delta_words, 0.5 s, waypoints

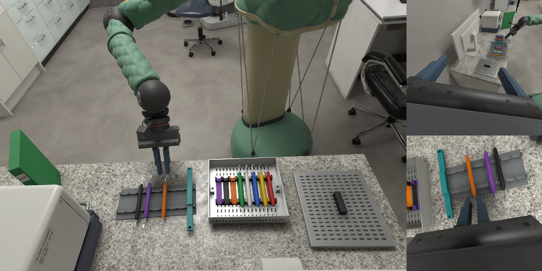R -163 592 405, 2 82 -57, -100 0 -4, 12. L 640 199 342, -86 37 -36, -25 31 92, 110. Base. Camera 643, -6 75 66, 100 8 0

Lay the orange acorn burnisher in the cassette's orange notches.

R right 1 down 22 near 14 tipaway 0 L right 0 B500500500
